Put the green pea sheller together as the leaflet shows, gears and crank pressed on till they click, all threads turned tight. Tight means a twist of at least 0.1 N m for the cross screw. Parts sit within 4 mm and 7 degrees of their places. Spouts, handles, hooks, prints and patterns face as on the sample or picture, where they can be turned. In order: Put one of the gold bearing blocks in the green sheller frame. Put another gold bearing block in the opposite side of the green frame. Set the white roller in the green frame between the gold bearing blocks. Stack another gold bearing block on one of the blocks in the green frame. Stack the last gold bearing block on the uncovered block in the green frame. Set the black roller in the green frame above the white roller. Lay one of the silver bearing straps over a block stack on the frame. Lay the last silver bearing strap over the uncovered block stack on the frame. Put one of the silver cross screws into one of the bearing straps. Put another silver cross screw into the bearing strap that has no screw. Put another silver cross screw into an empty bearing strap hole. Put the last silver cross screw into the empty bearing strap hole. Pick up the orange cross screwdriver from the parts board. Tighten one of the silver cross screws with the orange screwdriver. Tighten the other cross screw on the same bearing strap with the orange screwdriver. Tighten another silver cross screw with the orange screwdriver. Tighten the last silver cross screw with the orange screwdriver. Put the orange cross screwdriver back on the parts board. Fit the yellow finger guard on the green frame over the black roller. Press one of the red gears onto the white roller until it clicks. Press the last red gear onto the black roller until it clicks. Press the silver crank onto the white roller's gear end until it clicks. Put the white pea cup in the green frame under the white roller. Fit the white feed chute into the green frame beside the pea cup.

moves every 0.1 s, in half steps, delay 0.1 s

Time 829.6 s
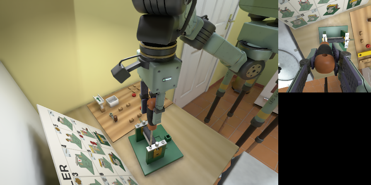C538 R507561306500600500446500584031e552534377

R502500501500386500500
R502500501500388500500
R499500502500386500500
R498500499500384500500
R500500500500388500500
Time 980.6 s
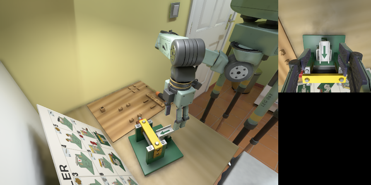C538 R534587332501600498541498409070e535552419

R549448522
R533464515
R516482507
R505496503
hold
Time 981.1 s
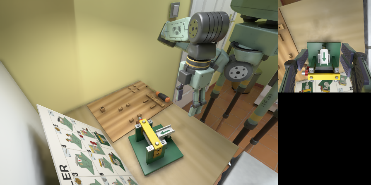C538 R541581335501600499541498409070e537547422

hold
hold
hold
hold
hold
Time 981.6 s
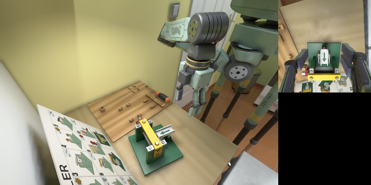C538 R541581335501600499541498409070e537547422

hold
hold
hold
hold
hold
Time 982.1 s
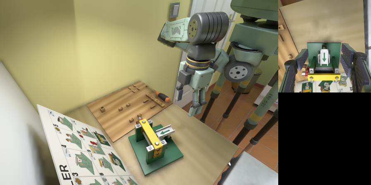C538 R541581335501600499541498409070e537547422

done
